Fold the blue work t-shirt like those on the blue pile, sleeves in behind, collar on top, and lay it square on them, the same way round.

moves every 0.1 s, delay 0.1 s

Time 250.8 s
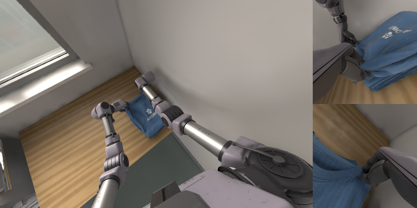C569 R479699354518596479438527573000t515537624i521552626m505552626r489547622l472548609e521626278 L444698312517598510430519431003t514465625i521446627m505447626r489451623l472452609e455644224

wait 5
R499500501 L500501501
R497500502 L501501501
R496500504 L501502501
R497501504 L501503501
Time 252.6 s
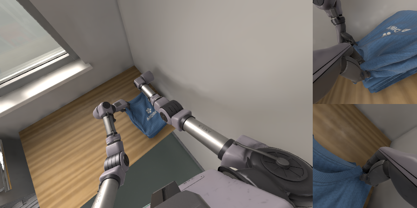C569 R477701356518596479438528573000t515537624i521552626m505552626r489547622l472548609e520620282 L445700313517598510430519431003t514465625i521446627m505447626r489451623l472452609e456643225

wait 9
L499500499
R499499501t504530486i499483493m500494496r500504500l499505501 L498499498t505467485i498519492m500507495r500502498l499495501
R499498501t502507496i501505500m500510499r499517501l497516502 L498498498t502491496i500498499m500491499r499490500l497487502
R499498501t500483500i502520500m500525501r498526501l495525501 L498497498t500516500i502481499m500478499r498474500l495474501
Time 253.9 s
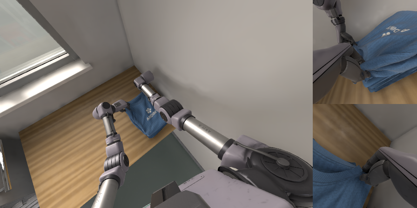C569 R477701356518596479438528573000t515538624i521553626m505552625r489550622l471551610e519620283 L445700312517598509430519431004t514465625i521445627m505446626r489449623l471449610e456644225

R499498500t500475500i502523499m500521500r497528500l495525499 L498497498t500522500i502477499m500480500r498473499l495474499
R499498500t500472501i502519498m500515500r499516499l497515498 L498498498t500525500i502478498m500484500r498480498
R500499500t500487500i501511499m500508499r499507499l498507499 L498498498t500511500i501489499r499492499
R500499501t500497500l499503499 L498498498i500498500
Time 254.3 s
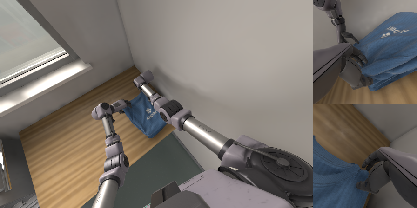C569 R476700356518596479437527573048t515513624i523577625m505576625r486578622l466577610e519620283 L444699311517598510430519431049t515486624i523421625m505423626r486421621l465422609e455644224

R500498501t500502500i500501500m500502500 L497498498t500499500i500501500
R499498501l500501500 L497498498
R499499500 L498498498
R499498500 L498498498
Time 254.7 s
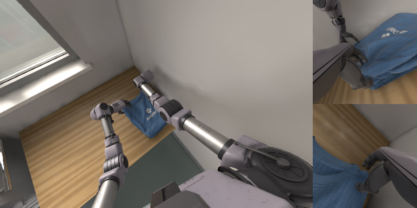C569 R476699357518596479437527573051t515514624i523579625m505579625r486579622l465580609e519620283 L443698311517598510430519431050t515486624i523421625m505421626r486420622l465421609e455644223

L498498498
R500498501 L498498498
R500497500 L498496498
R500495500500500501500 L498495498
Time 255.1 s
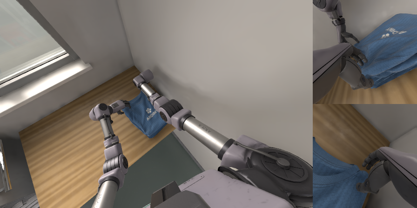C569 R476698357518596479437527573050t515514624i523579625m505579625r486579622l465580610e519620283 L442697310517598510430519431050t515486624i523421625m505421626r486420622l465421609e455645222

R500493499 L499493499
R502491498501500501500 L500491500
R503489498502499502500 L500488500
R503487497503499502500 L500487500
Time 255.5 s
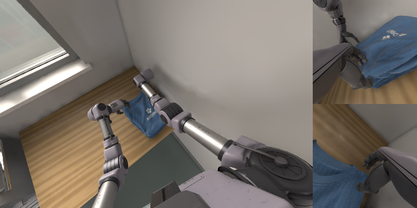C569 R476695356516597481437525573050t515514624i523579625m505579625r486579622l465580610e520623280 L442693309517598510430519431050t515486624i523421625m505421626r486420622l465421609e455645221

R503487497503500502500 L500487500
R502487497502500502500 L500486500
R503486497502500502500 L500486500
R503486497502500502500 L500487500
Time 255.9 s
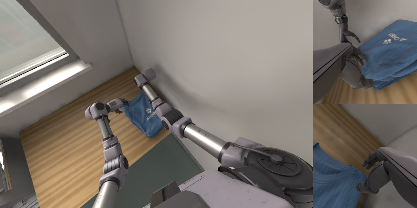C569 R477689355513598485436520574050t515514624i523579625m505579625r486579622l465580610e522629274 L442687309517598510430519431050t515486624i523421625m505421626r486420622l465421609e455645221

R503487497502500502500 L500487500
R503487497502500502500 L500487500
R503488498 L500488501
R502490498501500501500 L500490500
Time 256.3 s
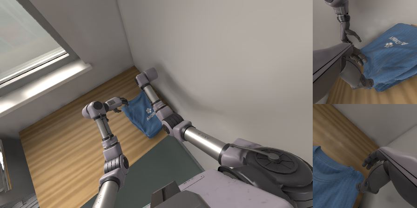C569 R479683354510599488435516574050t515514624i523579625m505579625r486579622l465580610e523633270 L442682309517598510430519431050t515486624i523421625m505421626r486420622l465421609e455645222

R501493499501500501500 L500492500
R501496499501500501500 L500496500
L500498500
hold
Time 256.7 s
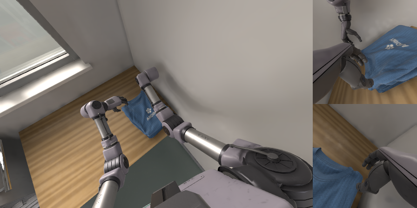C569 R479681354509599489435514575050t515514624i523579625m505579625r486579622l465580610e523634269 L442679309517598510430519431050t515486624i523421625m505421626r486420622l465421609e455645222

hold
hold
B498500500
B492499500
R500500499 B483497500
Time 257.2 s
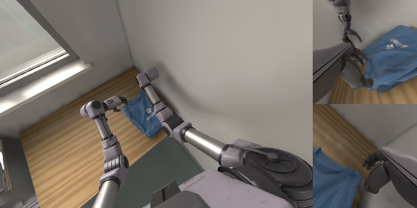C568 R479681354509599489435514575050t515514624i523579625m505579625r486579622l465580610e523634269 L441679309517598510430519431050t515486624i523421625m505421626r486420622l465421609e455645222

B473495500
B465494500
B458493500
B451491501
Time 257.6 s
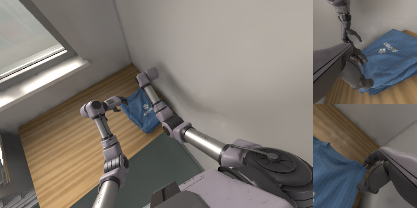C568 R479681354509599489435514575050t515514624i523579625m505579625r486579622l465580610e522634270 L442679309517598510430519431050t515486624i523421625m505421626r486420622l465421609e454645224

B444490501
B440490500
B435489500
B432488501
